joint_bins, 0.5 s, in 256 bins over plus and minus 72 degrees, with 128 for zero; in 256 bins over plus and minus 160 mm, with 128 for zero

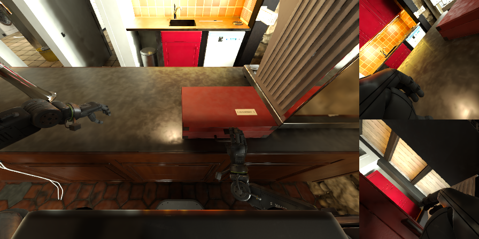R joints -8 58 -54 122 -98 -74 122, 395 -219 85, 97 0 -26, 26 0 97, 81, tips 12 -9 104, 17 87 105, 4 88 105, -11 87 103, -23 86 87. L joints 62 91 -75 120 77 -32 9, 468 342 133, 16 -7 -98, -90 41 -17, 32, tips 13 -17 105, 17 -62 105, 3 -62 105, -10 -62 102, -23 -64 92. Torso joints 853. Base. Head 0 52. Camera 127 1 556, 62 0 -79, 0 -100 0

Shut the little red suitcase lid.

116 128 135 133 123 129 127 255 128 128 128 128 128 128 128 128 128 128 128 128 128 128 128 128 128 128 128 128 128 128 102 128 128 128 128 128 128 128 128 128 128 128 128 128 128 128 128 128 128 128 128 128
